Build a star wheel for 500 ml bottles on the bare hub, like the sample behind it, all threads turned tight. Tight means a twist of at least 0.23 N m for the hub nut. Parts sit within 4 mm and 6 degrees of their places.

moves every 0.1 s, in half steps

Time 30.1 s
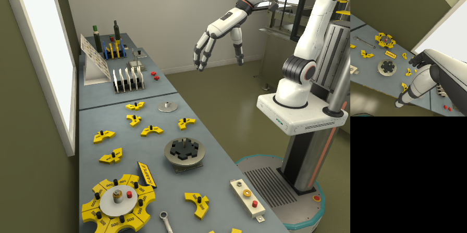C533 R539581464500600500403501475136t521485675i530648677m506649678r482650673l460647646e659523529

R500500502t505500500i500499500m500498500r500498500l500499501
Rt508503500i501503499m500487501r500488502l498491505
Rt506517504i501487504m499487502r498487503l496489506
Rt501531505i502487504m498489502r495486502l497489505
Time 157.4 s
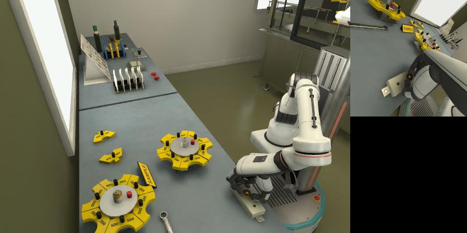C533 R557670384500600500419500558012t524541655i525588657m509561605r486557594l470556585e624606466

Rt500500499i500498499
Rt501503498i501496497m500500497r500501497l501500498
Rt501506497i501494496m500499495r500500496l501501496
Rt501507498r500500496
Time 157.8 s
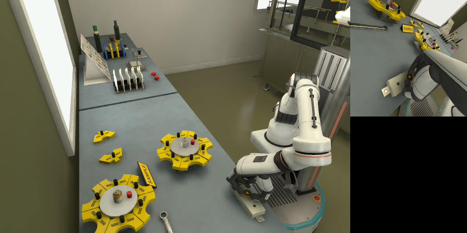C533 R557671384500600500419500558011t524542654i525587656m509561603r486557592l470556583e624606466

R502492502t501508498i501493498m500500495r500500496l501501496
R502480502m500500495r500500496l501501497
R497462508r500500496l501501497
R488442515m500500496r500501496l500500497
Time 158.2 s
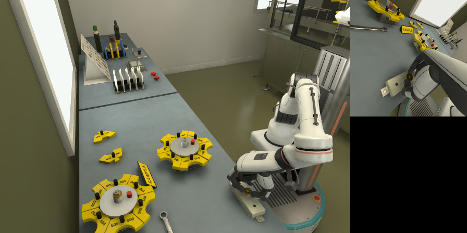C533 R556667385500600500419500558009t525543654i525586656m509561597r486557587l470557578e624606467

R471434531m500500496r500501496l500500497
R453440549m500500496r499501496l500501497
R438452565m500501496r499501496l500501497
R433462569
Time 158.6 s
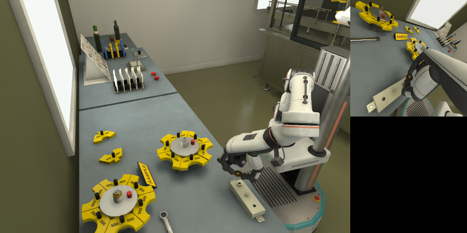C533 R546654394500600500419500558009t525543654i525586656m509561592r486558582l469558574e621602472

R433468571m500502498r500502498l500501498
R433470571
R431472572m500502499r500502499
R431472572
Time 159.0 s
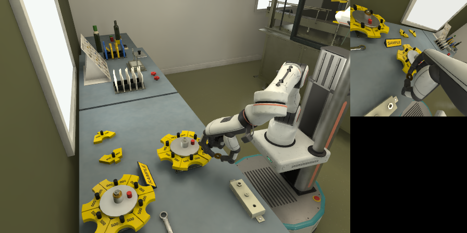C533 R531648409501600500418501558010t525543654i525586656m509563590r486560580l469559573e617599480

R429472572
R431472572
R433476571
R433482569
